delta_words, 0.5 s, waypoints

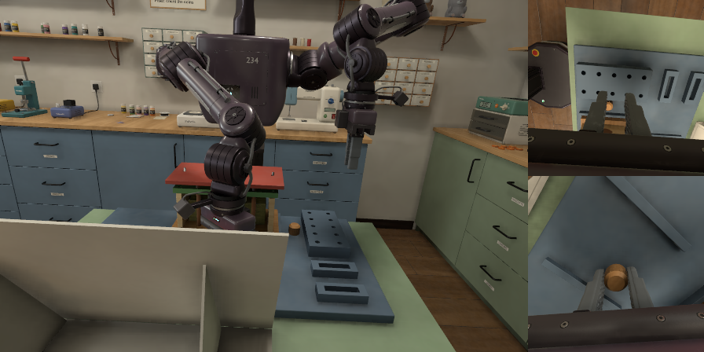R -56 374 530, 0 100 0, -69 0 72, 27. L 207 195 680, 0 100 0, -2 0 -100, 22. Base. Camera 409, 2 33 94, 100 -5 0

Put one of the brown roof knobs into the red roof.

R left 8 up 67 away 10 tipaway 0 close 27 L right 0 tipaway 1 B500501500
